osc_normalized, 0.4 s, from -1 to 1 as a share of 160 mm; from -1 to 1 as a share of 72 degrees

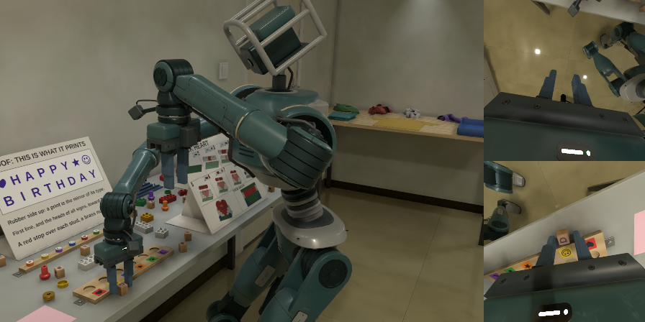R 464 138 25, 0 1 -100, 80 59 1, 34. L 341 303 343, 0 0 -100, -72 -69 0, 31. Base. Camera 430 1192 633, -24 -93 -27, -97 24 2

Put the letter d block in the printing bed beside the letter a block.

[0.000, 0.001, -0.003, 0.000, 0.000, 0.000, 0.82, 0.000, 0.000, 0.000, 0.000, 0.000, 0.000, 0.44, 0.000, 0.000, 0.000]
